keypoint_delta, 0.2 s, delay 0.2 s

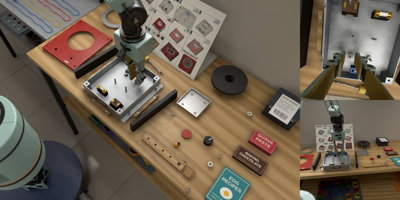R -58 894 698, 1 100 0, -74 0 67, 30. Base. Camera 947, 0 84 55, 100 0 0

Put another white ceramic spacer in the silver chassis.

R523418471500499499500499499 B500500500
